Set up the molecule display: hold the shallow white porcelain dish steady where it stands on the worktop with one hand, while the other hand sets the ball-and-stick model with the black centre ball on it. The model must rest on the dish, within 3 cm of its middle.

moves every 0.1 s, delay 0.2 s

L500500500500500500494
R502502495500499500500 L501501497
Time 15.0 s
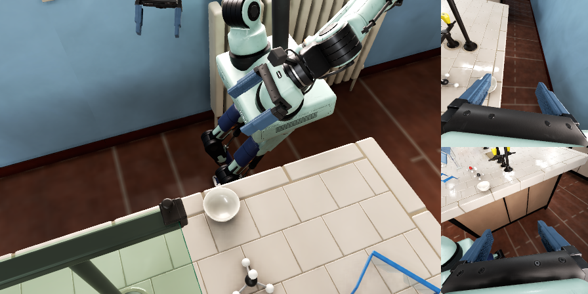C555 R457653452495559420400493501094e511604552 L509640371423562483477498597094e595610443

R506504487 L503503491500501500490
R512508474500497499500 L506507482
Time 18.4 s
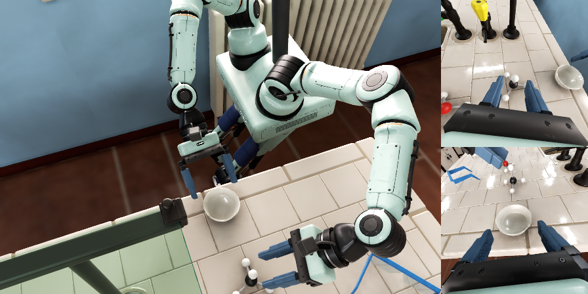C555 R498691349535557425409500458094e483626461 L521679300425566492493505600046e585631376

R508507483 L486514498500500500496
R507505485 L488511498
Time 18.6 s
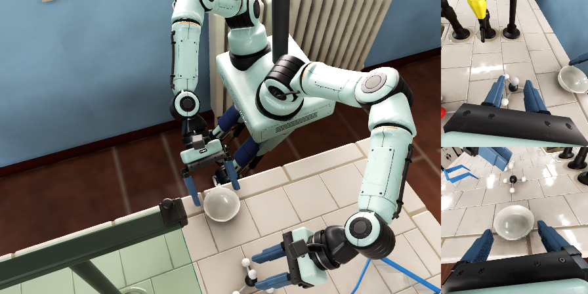C555 R500693346535557425409500458094e484629458 L518682299425566492493505600042e584632375

L493507499500500500496
R502502495
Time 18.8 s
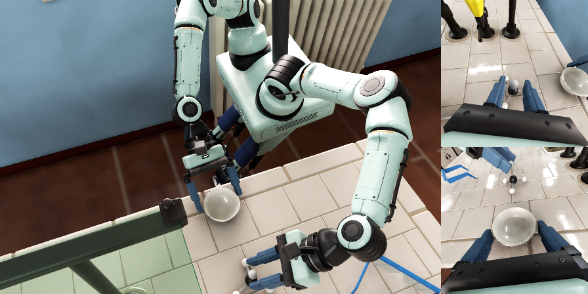C555 R501694343535557425409500458094e486631456 L516684299425566492493505600038e583633374

L499501500500500500495
R501500500500500500496
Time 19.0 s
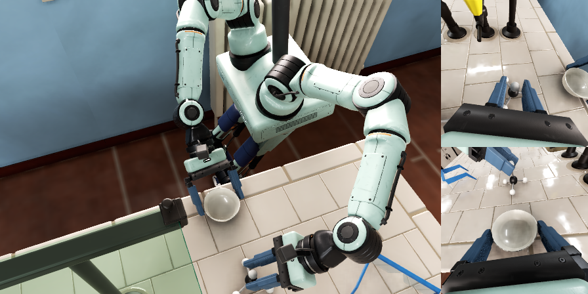C555 R502694342535557425409500458094e487631455 L515685299425566492493505600034e583633374

L500500500500500500496
hold
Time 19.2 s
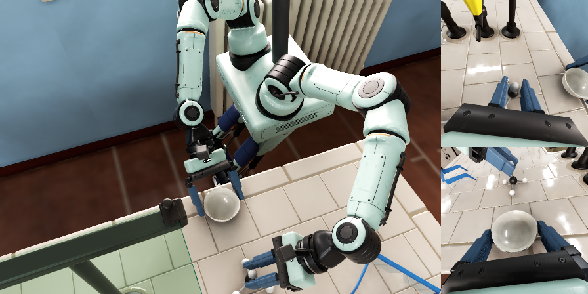C555 R502694342535557425409500458094e487631455 L515685299425566492493505600029e583633374

R500500500500500500496 L500500500500500500496
hold
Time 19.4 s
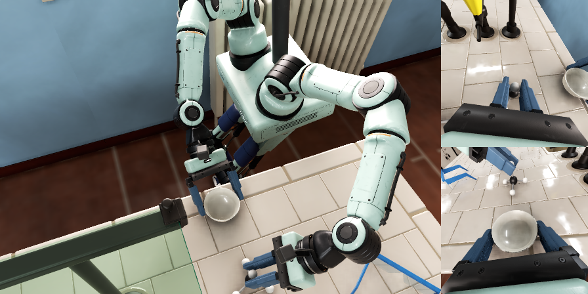C555 R502694342535557425409500458090e487631455 L515685299425566492493505600025e583633374

R500500500500500500496 L500500500500500500496
hold
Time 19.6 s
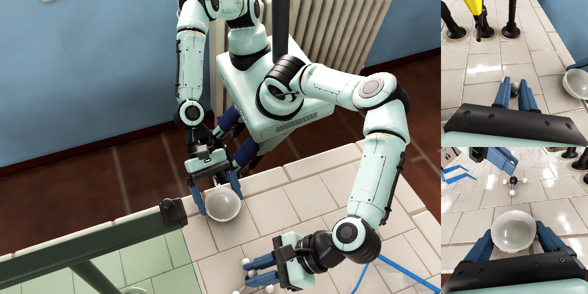C555 R502694342535557425409500458086e487631455 L515685299425566492493505600021e583633374

L500500500500500500496
hold
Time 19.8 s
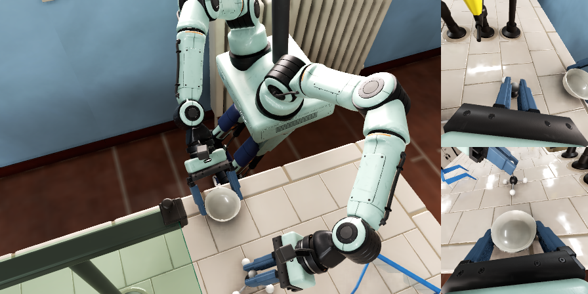C555 R502694342535557425409500458085e487631455 L515685299425566492493505600017e583633374

R500500500500500500496 L500500500500500500496
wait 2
L500491501
L499481504500499500500
L497468512500496500500
L494462523500494500500
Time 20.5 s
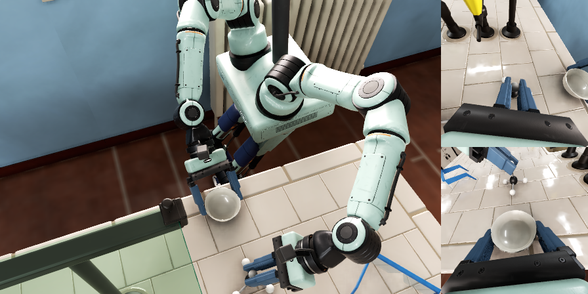C555 R502694342535557425409500458085e487631455 L515684299425566492493505600017e583632374

L490464538500492500500
L486471551500491500500e502454553
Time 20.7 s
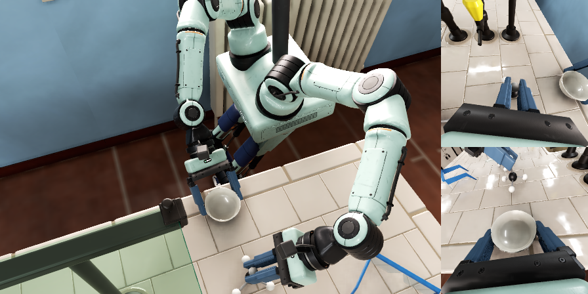C555 R502694342535557425409500458085e487631455 L515678301426566490491505599017e583627378

L482483561501491500500e504458558
L479492565501491500500e507467557
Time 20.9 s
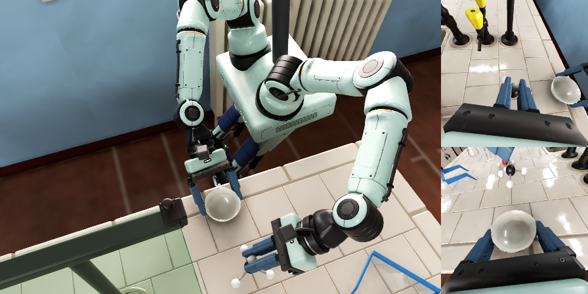C555 R502694342535557425409500458085e487631455 L513672307426566486486505599017e583619387

L476500566501491500500e507474553
L474505563500491500500e506481548
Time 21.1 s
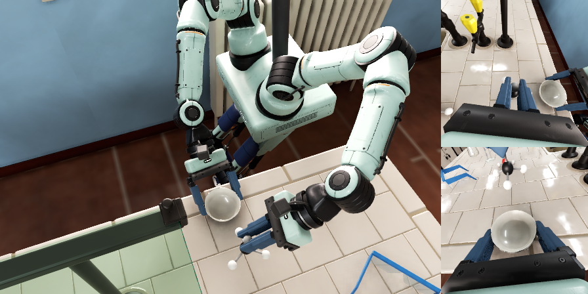C555 R502694342535557425409500458085e487631455 L510669317427566482481505598017e584613396

L475507554500493500500e503486538
L478507542500494500500e500490527
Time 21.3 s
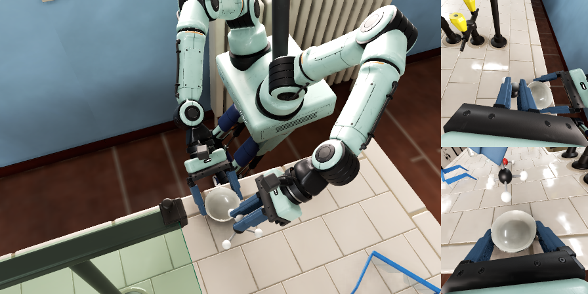C555 R502694342535557425409500458085e487631455 L507669327428566479476505597017e585609404

L484505527
L489504516
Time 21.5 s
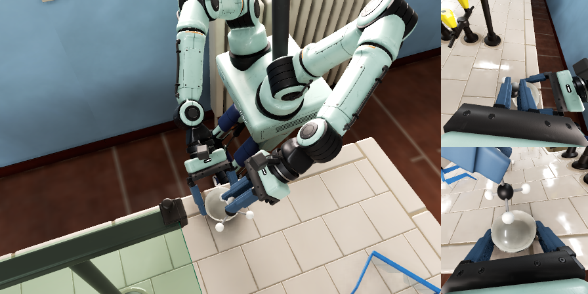C555 R502694342535557425409500458085e487631455 L502670336429566475471505596017e585607410

L494502508
hold
